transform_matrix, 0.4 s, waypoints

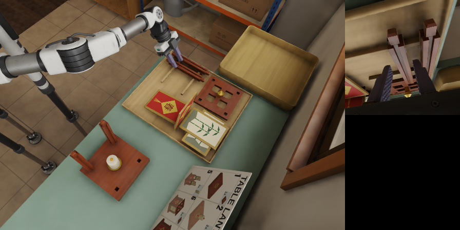R 459 690 56, 54 18 -82, -30 95 1, 36. Base. Camera 960 225 875, -33 31 -89, 62 78 4
matrix: -0.785 -0.298 0.543 0.459 -0.239 0.955 0.178 0.690 -0.571 0.010 -0.821 0.056; gripper: 0.036
base: 0.000 0.000 0.000

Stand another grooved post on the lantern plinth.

matrix: -0.787 -0.299 0.540 0.476 -0.238 0.954 0.181 0.695 -0.570 0.013 -0.822 0.031
